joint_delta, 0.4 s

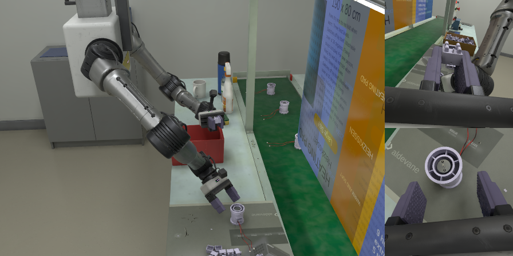R joints 62 49 -120 101 9 -80 -41, 454 -387 813, 54 -54 -64, -71 -70 0, 72. L joints 33 11 -68 92 -25 13 -119, 434 -180 1028, 20 -96 19, -98 -21 0, 21. Torso joints 441. Base. Camera 327 -1498 1712, 1 88 -47, 100 -3 -4

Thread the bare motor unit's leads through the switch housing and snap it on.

R478474505428502536502500 L500499500500500500500479 B500500500
